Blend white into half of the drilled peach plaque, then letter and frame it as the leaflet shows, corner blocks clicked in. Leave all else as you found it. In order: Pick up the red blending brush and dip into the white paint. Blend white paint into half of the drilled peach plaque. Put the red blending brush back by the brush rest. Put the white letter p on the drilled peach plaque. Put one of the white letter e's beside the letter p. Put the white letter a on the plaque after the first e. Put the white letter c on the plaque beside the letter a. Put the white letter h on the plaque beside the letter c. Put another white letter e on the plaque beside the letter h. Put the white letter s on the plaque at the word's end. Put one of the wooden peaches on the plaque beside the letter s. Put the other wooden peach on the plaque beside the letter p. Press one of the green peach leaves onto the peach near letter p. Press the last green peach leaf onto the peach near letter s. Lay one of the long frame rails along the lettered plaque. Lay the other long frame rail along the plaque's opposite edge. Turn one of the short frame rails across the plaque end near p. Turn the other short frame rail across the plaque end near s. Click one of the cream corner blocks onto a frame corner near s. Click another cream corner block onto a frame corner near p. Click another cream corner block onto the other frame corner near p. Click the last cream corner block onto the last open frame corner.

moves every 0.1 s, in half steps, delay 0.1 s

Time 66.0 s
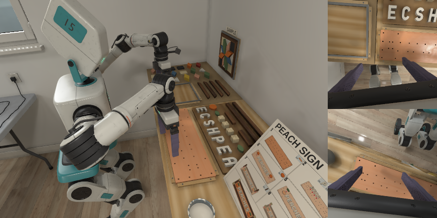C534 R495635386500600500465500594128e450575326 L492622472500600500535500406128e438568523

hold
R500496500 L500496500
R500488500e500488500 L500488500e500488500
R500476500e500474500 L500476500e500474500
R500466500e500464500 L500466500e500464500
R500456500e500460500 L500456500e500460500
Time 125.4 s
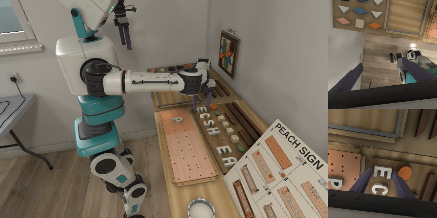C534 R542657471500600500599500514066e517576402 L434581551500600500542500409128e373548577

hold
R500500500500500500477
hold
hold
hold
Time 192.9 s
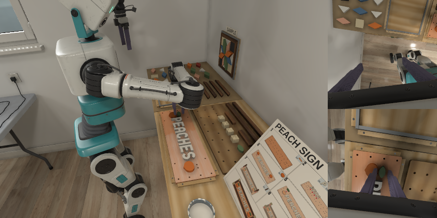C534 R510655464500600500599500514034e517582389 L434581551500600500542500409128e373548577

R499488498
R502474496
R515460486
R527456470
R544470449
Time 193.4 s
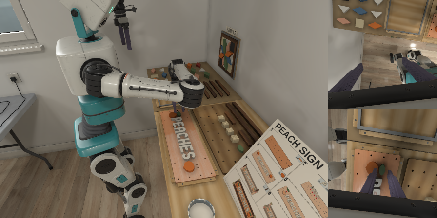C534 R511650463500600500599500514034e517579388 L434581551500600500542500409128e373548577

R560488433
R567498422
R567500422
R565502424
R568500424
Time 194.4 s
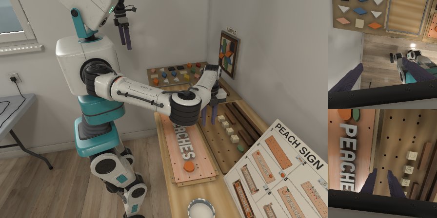C534 R545646424500600500599500514034e509574358 L434581551500600500542500409128e373548577

R567500422e492486483
R567500422e492494486
R565500424e498498494
R563502428
R558506437
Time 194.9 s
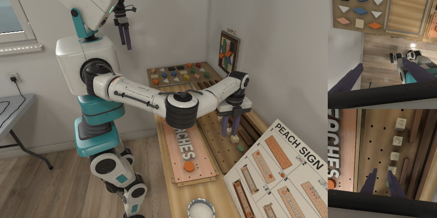C534 R565646401499600500599501514034e507572353 L434581551500600500542500409128e373548577

R539514458
R517520480
R507514492
hold
hold
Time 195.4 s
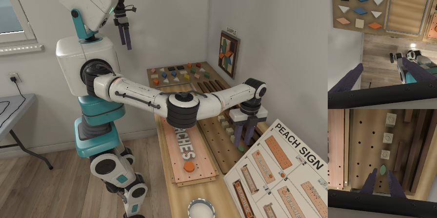C534 R572649393500600500599500515034e508573355 L434581551500600500542500409128e373548577

hold
R500514500
R500528500
R498534501
R498530501
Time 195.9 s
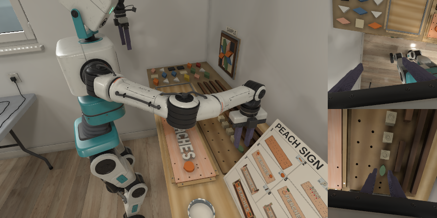C534 R572652393500600500599500514034e508574355 L434581551500600500542500409128e373548577

R500518500
hold
hold
R500500503500500500474
hold
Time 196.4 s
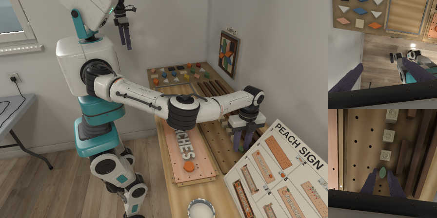C534 R572656393500600500599500514034e508576356 L434581551500600500542500409128e373548577

R500500500
hold
hold
hold
hold
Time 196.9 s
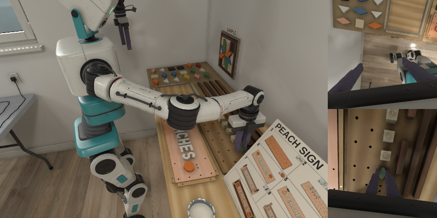C534 R572657393500600500599500514019e508576356 L434581551500600500542500409128e373548577

hold
R500490500
R500478500
R496466498
R486460495
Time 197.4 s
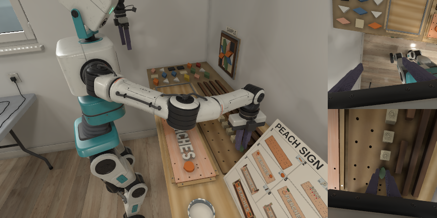C534 R572654393500600500599500514019e508575355 L434581551500600500542500409128e373548577

R458472484
R427488472
R408498464
R402500463
R400502463
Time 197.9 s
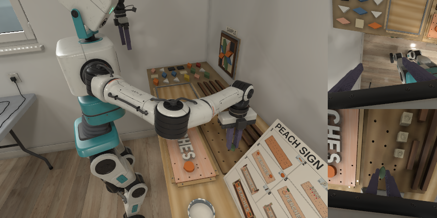C534 R558648388501600500599499514019e498571342 L434581551500600500542500409128e373548577

R400504463
R401502462
R402502463
R417508470
R438514477
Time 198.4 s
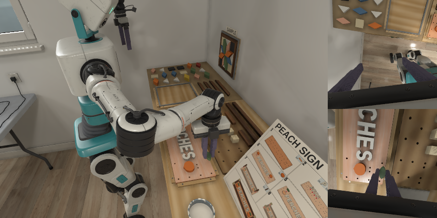C534 R529649377501600500599499514019e475565324 L434581551500600500542500409128e373548577

R466520488
R486524495
R496516498
hold
hold
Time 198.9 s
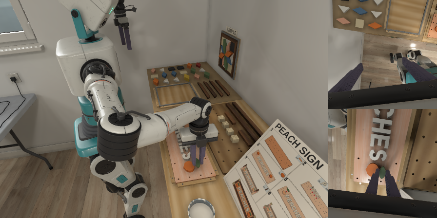C534 R522653374500600500599500514019e472565323 L434581551500600500542500409128e373548577

hold
hold
R501504502
R501510502500498500500
R500512500
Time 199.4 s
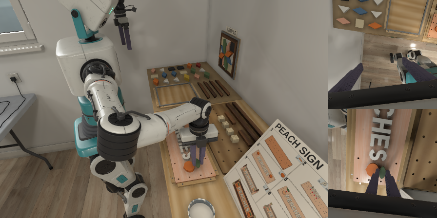C534 R523654374500600500599500515019e472565323 L434581551500600500542500409128e373548577

R502510499
hold
R500502500
hold
hold
